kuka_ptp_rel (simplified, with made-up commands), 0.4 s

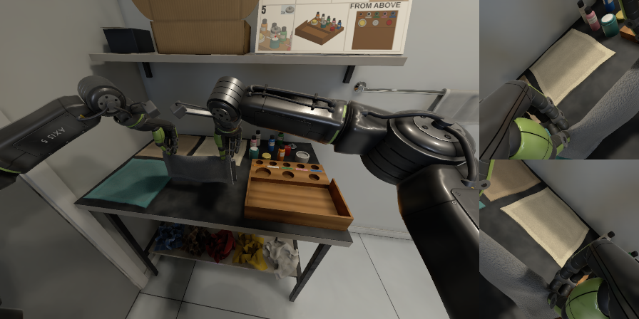R joints 109 1 -88 78 75 -80 70, 511 124 164, -2 4 -100, 98 20 -1, 1, tips 15 41 123, 19 58 125, 4 57 125, -12 52 122, -28 54 109. L joints 98 65 -73 102 -96 78 -153, 510 298 164, -1 -5 -100, -98 21 0, 0, tips 16 -43 122, 20 -59 125, 4 -57 124, -12 -52 121, -28 -54 109. Torso joints 239. Base. Head 8 35. Camera 109 15 444, 81 11 -58, 14 -99 0

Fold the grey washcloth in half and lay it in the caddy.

R: PTP_REL {A1 0.37, A2 -0.02, A3 0.39, A4 0.03, A5 0.29, A6 -0.47, A7 -0.05}
R: GRIP(0.0)
L: PTP_REL {A1 0.37, A2 -0.02, A3 0.27, A4 0.09, A5 0.25, A6 0.58, A7 0.10}
